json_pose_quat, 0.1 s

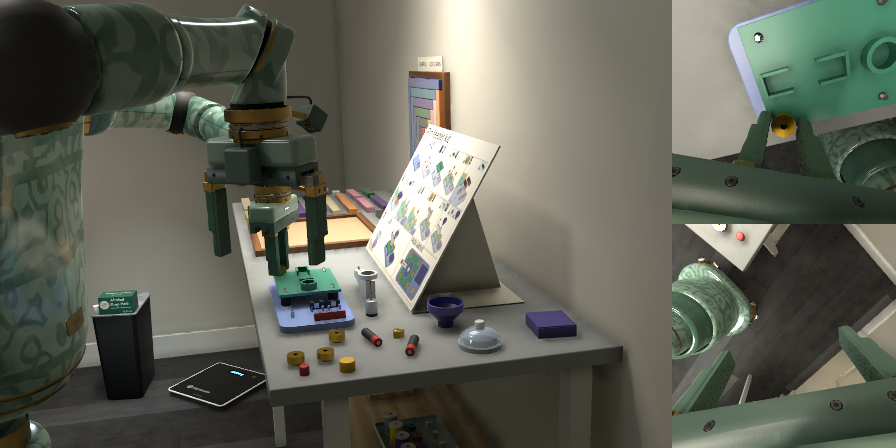R 444 -173 216, 0 0 -100, 89 -46 0, 110. L 404 323 55, 1 1 -100, -32 -95 -1, 28. Base. Camera 532 -935 414, -2 97 -22, 100 0 -5
{"right": {"position": [0.444, -0.173, 0.216], "rotation": [0.001, 0.853, 0.522, -0.002], "gripper": 0.110}, "left": {"position": [0.404, 0.323, 0.055], "rotation": [0.005, -0.986, 0.164, -0.002], "gripper": 0.028}, "base": [0.000, 0.000, 0.000]}

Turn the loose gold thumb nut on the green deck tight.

{"left": {"position": [0.404, 0.322, 0.055], "rotation": [0.005, -0.986, 0.165, -0.002]}}
